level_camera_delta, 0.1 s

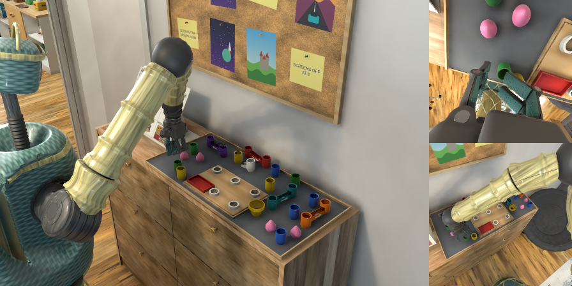R -184 932 1566, 0 100 0, 67 0 -75, 49. Base. Camera 1026, -1 49 87, 100 3 0

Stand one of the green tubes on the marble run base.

R503501498500500500497 B500500500
